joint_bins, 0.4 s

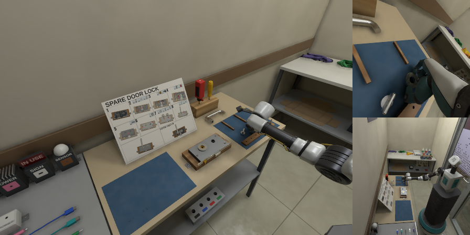R joints 23 34 67 -2 -75 66, 468 -596 801, 0 0 -100, 26 -96 0, 22, tips 17 21 106, 17 72 107, 7 44 65, -10 41 58, -21 40 52. Torso joints 338. Base. Camera 320 224 1452, 52 -60 -61, -77 -64 -3

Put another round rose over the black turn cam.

130 137 159 138 97 120 20 128 128 128 128 128 128 128 128 127 128 130 126 128 128 127 128 128 128 128
